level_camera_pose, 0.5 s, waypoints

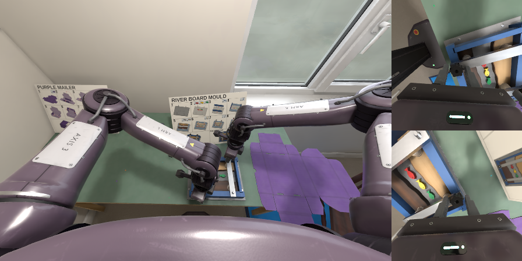R 169 614 304, 0 100 0, 42 0 91, 40. L 25 613 138, 0 100 0, 39 0 92, 40. Base. Head 0 52. Camera 694, 0 79 61, 100 0 0
R542654326500600500542500591040 L506653285500600500539500592040 B500500500 E500500

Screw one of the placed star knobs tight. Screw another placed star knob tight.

R542653326501600500484500599018 L506653285500600500481500598018
